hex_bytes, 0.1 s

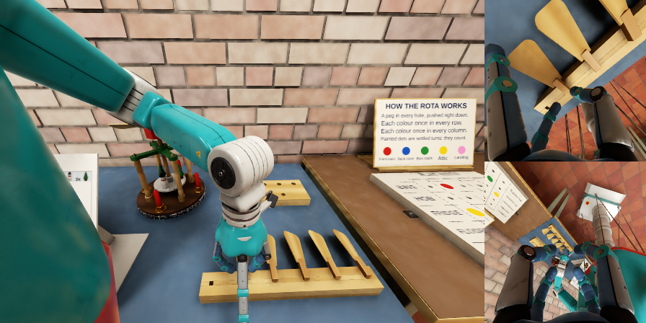R 368 -90 -150, -20 91 36, -96 -11 -26, 40, tips 0 -26 123, 27 0 123, 0 27 123, -27 0 123. L -2 319 177, 0 100 -7, 100 0 3, 24, tips 0 19 123, 96 0 109, 0 -19 123, -95 0 110. Base. Head 46 28. Camera 1166, 0 47 88, 100 0 0

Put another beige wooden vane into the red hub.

800800800800800800AF2800800800800800800800800800800800800813811843800800800CE3800800800800800800800800800800800800800800800800800
